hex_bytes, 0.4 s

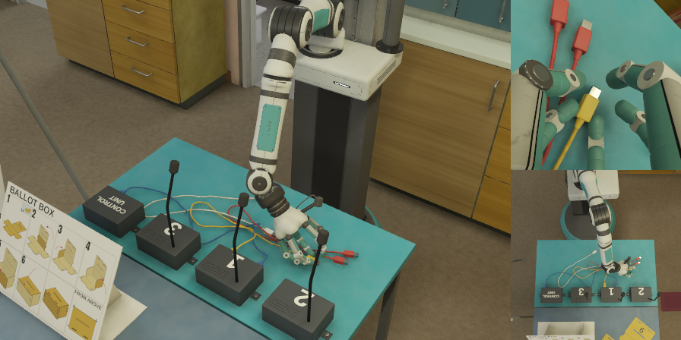R 148 1244 1177, 57 73 -38, -71 21 -67, 42, tips 0 -29 146, 28 -9 146, 17 23 146, -17 23 146, -25 -9 146. Base. Camera 2053, 0 63 78, 100 1 0

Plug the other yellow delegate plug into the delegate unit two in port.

7F4804800800800800CB780082A7FC7C780D7FC7E77D67FC7FF7F07FE81680C7F7800800800
